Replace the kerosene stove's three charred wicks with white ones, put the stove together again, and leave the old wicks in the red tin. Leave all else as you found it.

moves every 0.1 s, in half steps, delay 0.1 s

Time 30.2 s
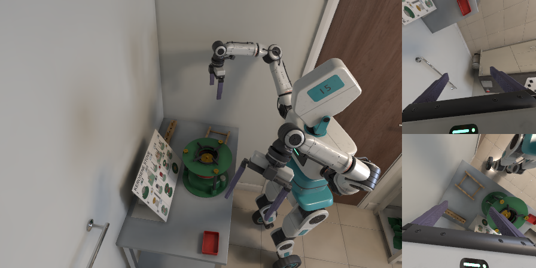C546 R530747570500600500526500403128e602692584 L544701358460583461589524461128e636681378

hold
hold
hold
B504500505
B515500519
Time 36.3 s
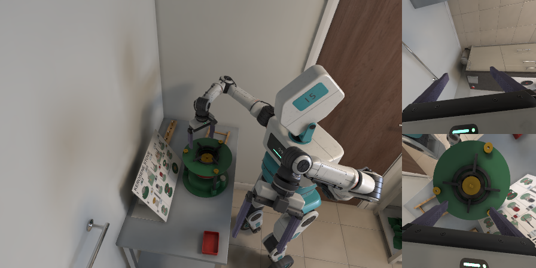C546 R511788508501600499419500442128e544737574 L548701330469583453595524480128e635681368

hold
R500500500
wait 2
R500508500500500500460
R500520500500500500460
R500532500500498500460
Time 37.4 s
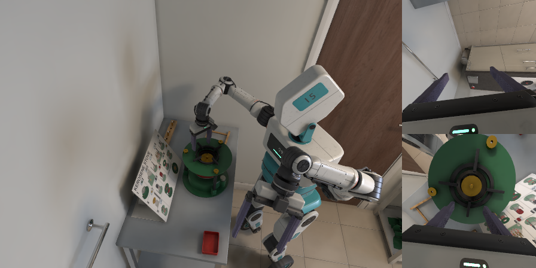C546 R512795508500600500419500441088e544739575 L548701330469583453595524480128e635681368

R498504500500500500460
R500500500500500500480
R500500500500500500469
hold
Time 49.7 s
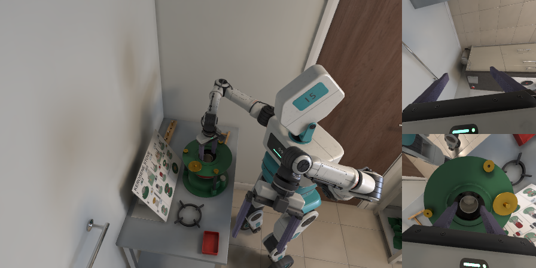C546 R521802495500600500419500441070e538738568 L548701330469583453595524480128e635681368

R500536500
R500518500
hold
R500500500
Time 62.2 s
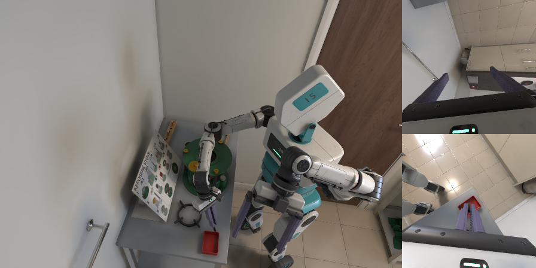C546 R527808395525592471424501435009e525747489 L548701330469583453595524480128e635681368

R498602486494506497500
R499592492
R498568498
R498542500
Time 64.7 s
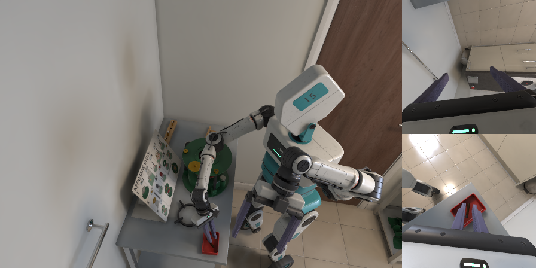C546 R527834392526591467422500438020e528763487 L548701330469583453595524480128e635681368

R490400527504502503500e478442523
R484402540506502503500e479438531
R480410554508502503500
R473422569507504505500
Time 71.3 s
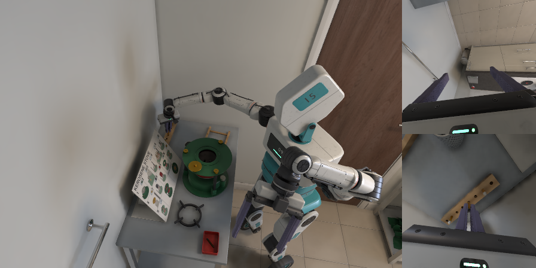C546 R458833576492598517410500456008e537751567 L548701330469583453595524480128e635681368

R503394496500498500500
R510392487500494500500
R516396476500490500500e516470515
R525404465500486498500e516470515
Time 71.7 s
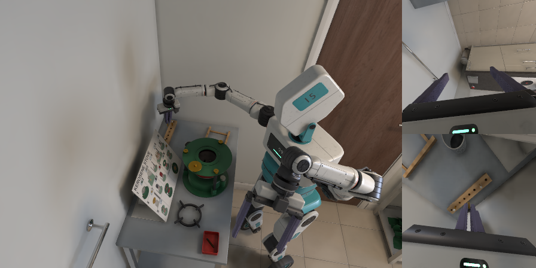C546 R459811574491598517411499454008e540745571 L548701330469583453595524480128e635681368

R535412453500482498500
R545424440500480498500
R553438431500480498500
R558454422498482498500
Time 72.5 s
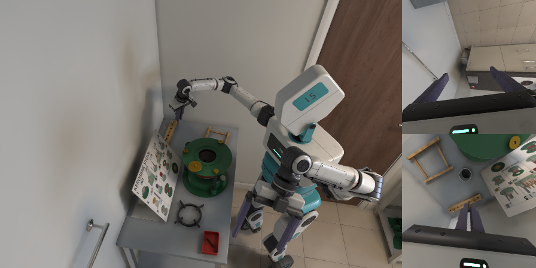C546 R479783547486598515426500433008e548740578 L548701330469583453595524480128e635681368

R566502409498486498500
R569504407498486498500
R569504407499484496500e482486483
R569502407499484496500
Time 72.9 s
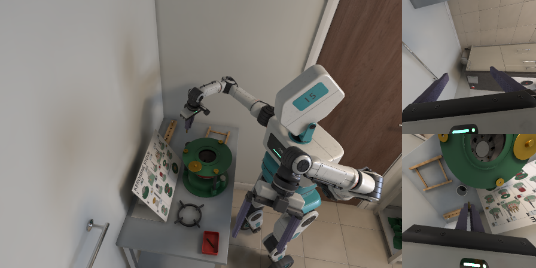C546 R494782528484598513433500425008e546740577 L548701330469583453595524480128e635681368

R568502409498486498500
R566506411498486498500
R561514418498488498500
R546534434498490498500
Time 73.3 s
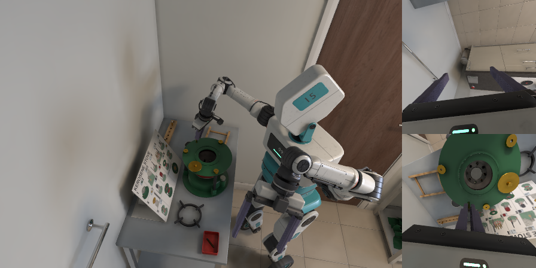C546 R508783509483598512442500418008e540736570 L548701330469583453595524480128e635681368

R531556454498492498500
R511580479498494498500
R496596497
R489600506
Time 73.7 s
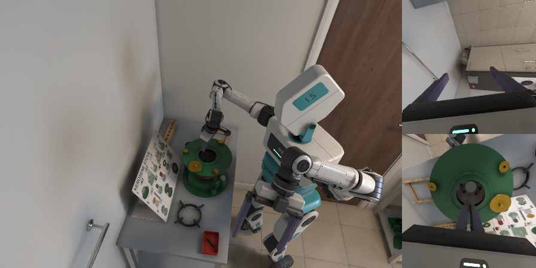C546 R515794499484598511447501415008e535739565 L548701330469583453595524480128e635681368

R489592506e507524509
R491568505e505512507
R496542501
R500518502
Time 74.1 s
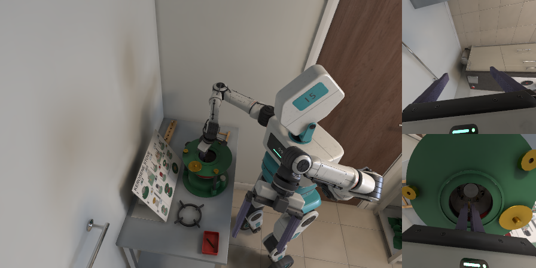C546 R513813500484598510448500415008e536744567 L548701330469583453595524480128e635681368

R500504500
hold
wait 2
R500502500
R500504498
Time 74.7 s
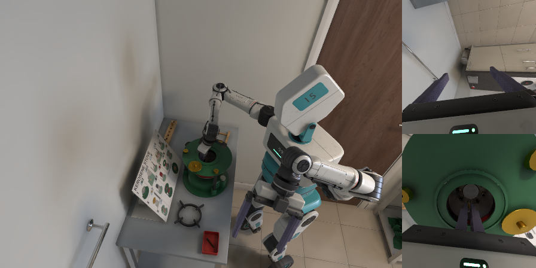C546 R513816500484598510448500415008e536744567 L548701330469583453595524480128e635681368

R500512498
R500520498
R500530500
R500536500
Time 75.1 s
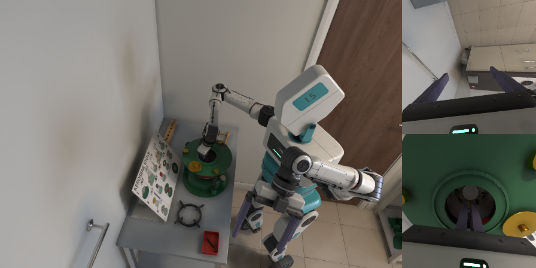C546 R513818500484598510448500415008e536745567 L548701330469583453595524480128e635681368

R502534500
R500524500
R500512502
R500504500
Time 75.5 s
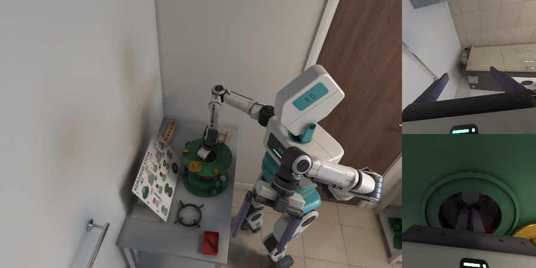C546 R513825500484598510448500415008e536747566 L548701330469583453595524480128e635681368

hold
hold
R500500500500500500510
R500500500500500500509
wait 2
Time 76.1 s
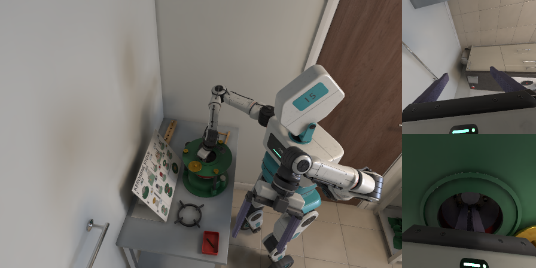C546 R513825500484598510448500415008e536748566 L548701330469583453595524480128e635681368

hold
hold
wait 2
R502488498
R505476497500496500500
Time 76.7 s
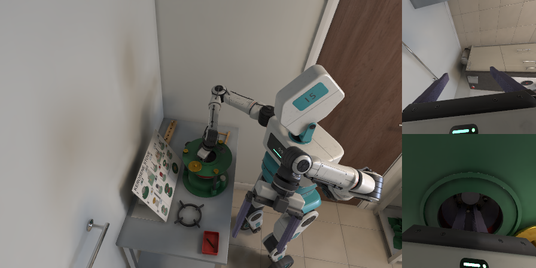C546 R513825500484598510448500415017e536748566 L548701330469583453595524480128e635681368

R507472491500478500500
R511476483500456498500
R509484481498434498500
R507492483498418498500
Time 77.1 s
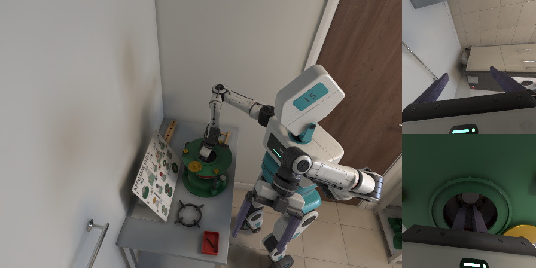C546 R515820498483598507463500407017e536746567 L548701330469583453595524480128e635681368

R504498484500410498500e515492520
R504500484501408496500
R506500485501410496500
R508500485502410498500
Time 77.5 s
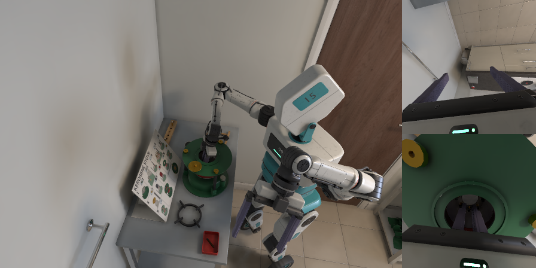C546 R516819494484599496527500404017e540745571 L548701330469583453595524480128e635681368

R512500488502408498500
R514500490502408498500
R513502492502408498500
R511502492502410498500e493496495
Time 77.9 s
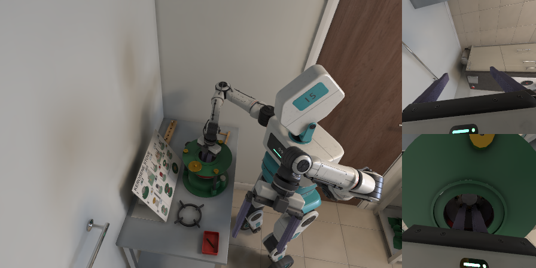C546 R518819491491599488582500442017e541746572 L548701330469583453595524480128e635681368

R512504488502410498500e488494488
R514506488502412500500e484496483
R514506488502434500500
R510504489502462500500
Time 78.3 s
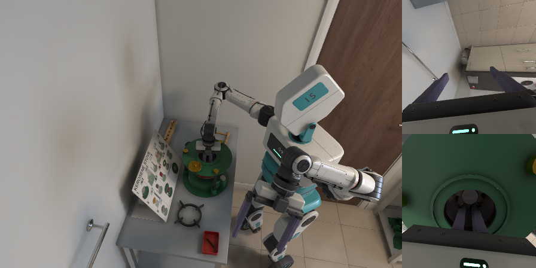C546 R521820489501599487600500506017e539745570 L548701330469583453595524480128e635681368

R505504493500482500500
R502502498
hold
hold
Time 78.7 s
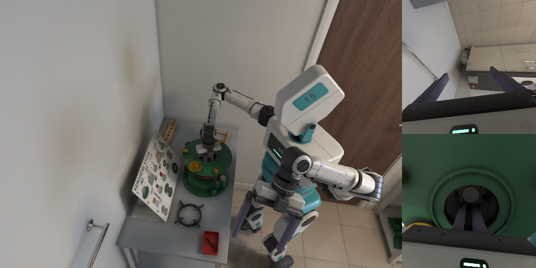C546 R522821487503599488597500524017e537745568 L548701330469583453595524480128e635681368

hold
R500510500
R500520498
R502524498
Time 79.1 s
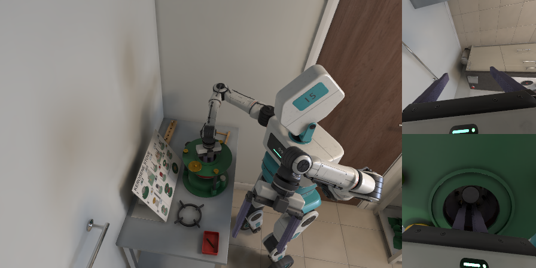C546 R523822487503599488597500524017e537745568 L548701330469583453595524480128e635681368

R500520498
R500512498
hold
hold
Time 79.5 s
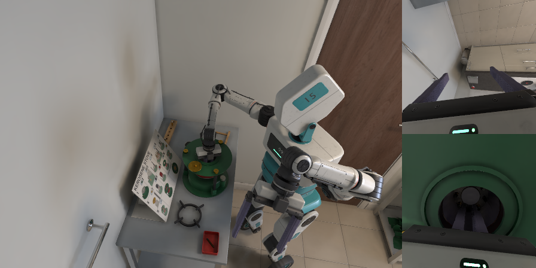C546 R523826487503599488597500524017e537747567 L548701330469583453595524480128e635681368

R500500500500502500483
hold
hold
hold
hold
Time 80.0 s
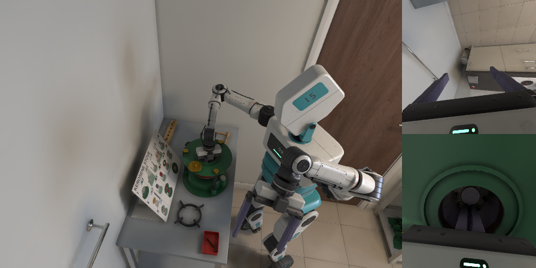C546 R523826487503599488597500523008e537747567 L548701330469583453595524480128e635681368

hold
R500486500
R500468500
R500446500
R500428502
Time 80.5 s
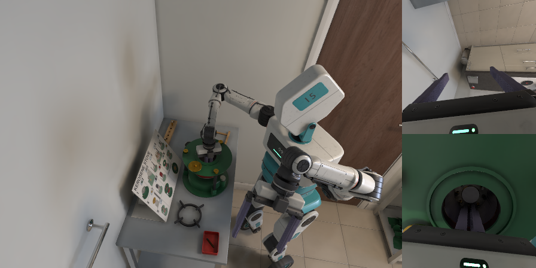C546 R523821487503599488597500523008e537746568 L548701330469583453595524480128e635681368

R499410506
R499400510
R497396508
R498398502500502500500e499466496
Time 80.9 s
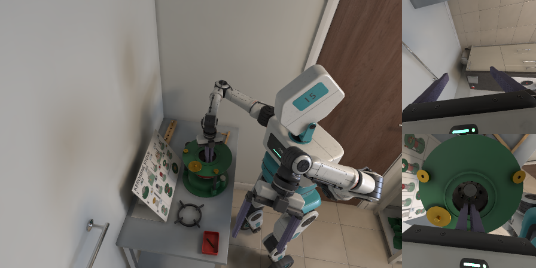C546 R522801489503599488597500523008e539741569 L548701330469583453595524480128e635681368

R501414482498506500500
R504434458496510497500
R507462428492514497500
R507484402490520499500
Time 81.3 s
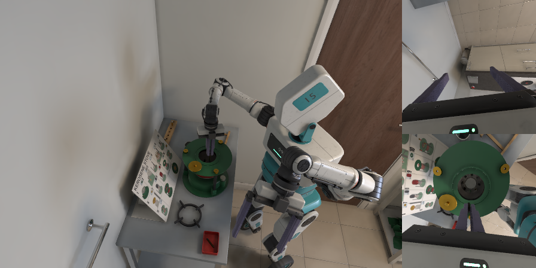C546 R523784483502599485599500517008e536735565 L548701330469583453595524480128e635681368

R509498388486524498500
R507500384484526500500
R507500384484526502500e469484425
R508500382484526502500e473482423
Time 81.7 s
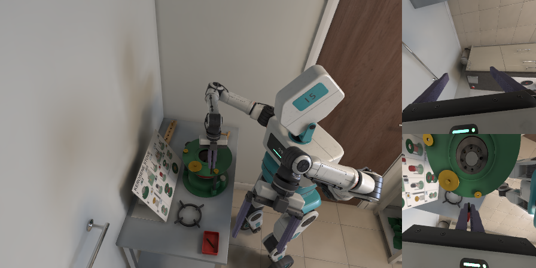C546 R525783459500597476600500499008e527732550 L548701330469583453595524480128e635681368

R508500382484526502500e477486422
R507502384483528504500
R505510385483530504500
R505518387483530506500
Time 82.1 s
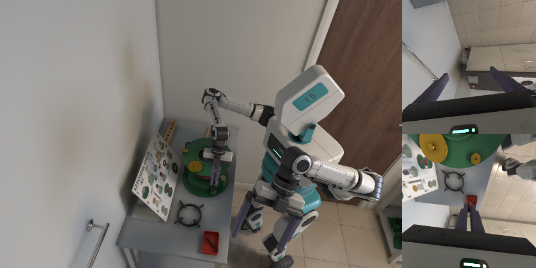C546 R526783433493594467598500479009e522728532 L548701330469583453595524480128e635681368

R503532389481532507500
R502544395480534509500e499510415
R500560407480536509500e502520417
R498572417480538511500e507532416
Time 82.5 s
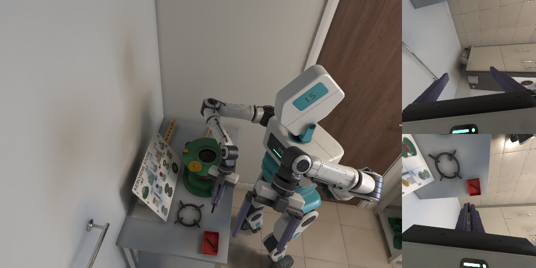C546 R527791410479589459590501455009e521729512 L548701330469583453595524480128e635681368

R496586433482536511500e510546419
R496596447484534512500e513558425
R495604463486528510500e513568441
R497608477489520508500e515570456
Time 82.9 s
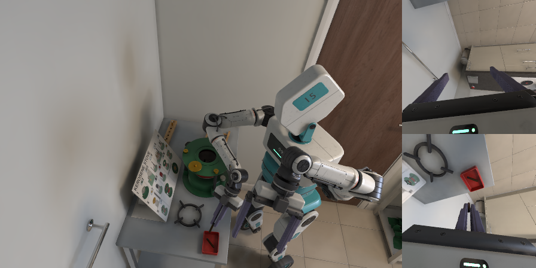C546 R527810396461581457575500433009e523738494 L548701330469583453595524480128e635681368

R498606490493512507500
R496596497497506504500
R498572500
R500546502
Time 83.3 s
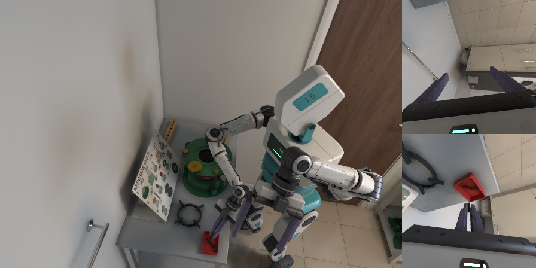C546 R527831394454578457569500427009e526753487 L548701330469583453595524480128e635681368

R500522502
hold
hold
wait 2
R498512502
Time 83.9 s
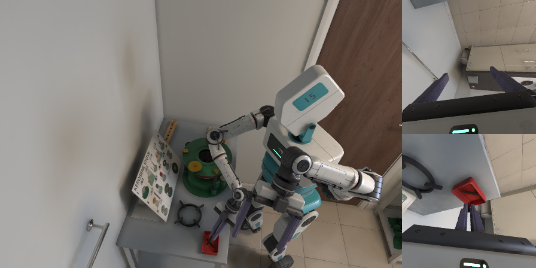C546 R527836394455578457569500428009e527757486 L548701330469583453595524480128e635681368

R497526504e502508500
R497532504
R498528502500500500511
R500518500
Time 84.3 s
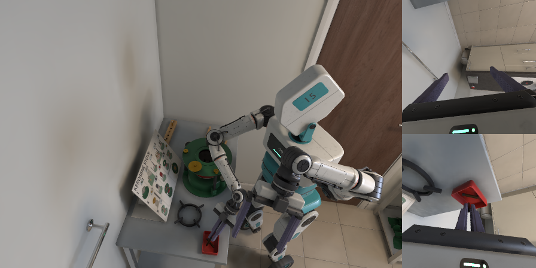C546 R526840394454578457569500428009e527759486 L548701330469583453595524480128e635681368

hold
hold
hold
hold
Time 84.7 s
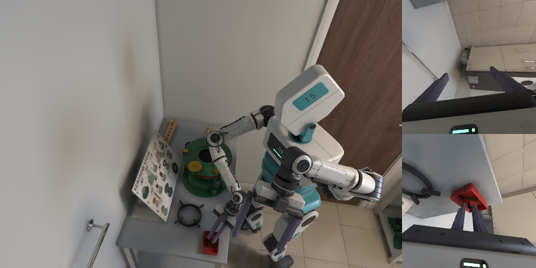C546 R526842394455578457569500428020e527761486 L548701330469583453595524480128e635681368

hold
hold
hold
hold
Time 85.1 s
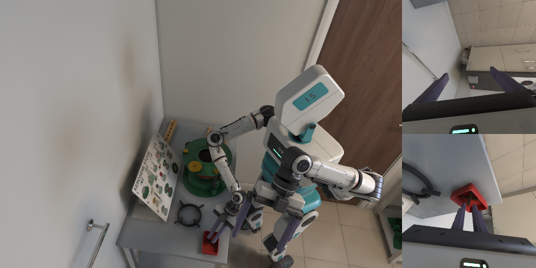C546 R526842394455578457569500428020e527761486 L548701330469583453595524480128e635681368

hold
R500486500
R500470500
R500444502500502500500
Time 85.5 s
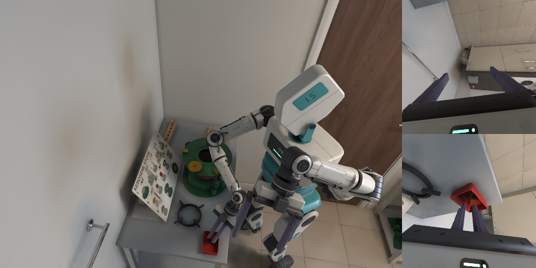C546 R526841394455578457569500428020e527760486 L548701330469583453595524480128e635681368

R499420506e489450506
R496404516500504500500e485438516
R492398525502506498500e484436526
R488400537503510496500e487438530
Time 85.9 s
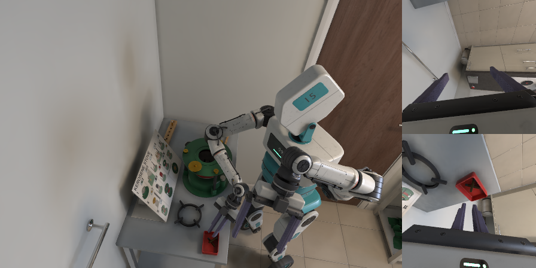C546 R526825396454578458568500426020e525750489 L548701330469583453595524480128e635681368

R487406549503512496500e488442539
R482418564505516497500e489448545
R478430580505518495500e489456557
R476442589505520495500e490462567
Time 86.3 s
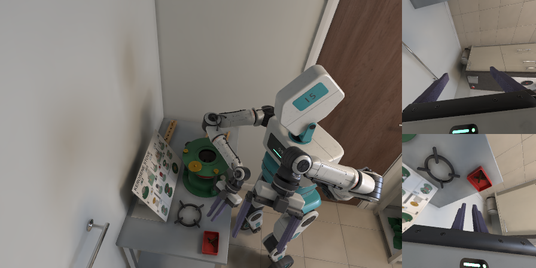C546 R523805407452580463561500421020e522738497 L548701330469583453595524480128e635681368

R473456599505522495500e493470572
R472470603505522493500
R472480607505520493500
R471490609503520494500
